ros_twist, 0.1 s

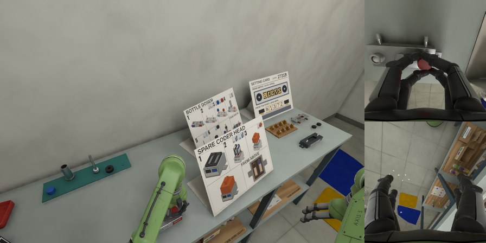R 402 -468 969, 0 0 -100, 57 82 0, 126, tips 18 -74 147, 18 74 147, -18 74 147, -18 -74 147. L 459 60 912, 0 0 -100, 58 -82 0, 0, tips 22 -2 141, 18 -15 148, -18 3 141, -18 15 147. Base. Head 4 36. Camera 118 4 1596, 81 6 -59, 7 -100 0

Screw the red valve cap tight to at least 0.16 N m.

right_twist: {linear: {x: 0.000, y: 0.000, z: 0.000}, angular: {x: 0.00, y: 0.00, z: 0.00}}
right_gripper: {position: 0.126}
right_thumb: {thumb_x: 0.000, thumb_y: 0.000, thumb_z: 0.000}
right_index: {index_x: 0.000, index_y: 0.000, index_z: 0.000}
right_middle: {middle_x: 0.000, middle_y: 0.000, middle_z: 0.000}
right_ring: {ring_x: 0.000, ring_y: 0.000, ring_z: 0.000}
left_twist: {linear: {x: 0.000, y: 0.000, z: 0.000}, angular: {x: 0.00, y: 0.00, z: 0.00}}
left_gripper: {position: 0.003}
left_thumb: {thumb_x: 0.000, thumb_y: 0.000, thumb_z: 0.000}
left_index: {index_x: 0.000, index_y: 0.000, index_z: 0.000}
left_middle: {middle_x: 0.000, middle_y: 0.000, middle_z: 0.000}
left_ring: {ring_x: 0.000, ring_y: 0.000, ring_z: 0.000}
cmd_vel: {linear: {x: 0.000, y: 0.000}, angular: {z: 0.00}}
head: {pan: 0.00, tilt: 0.00}
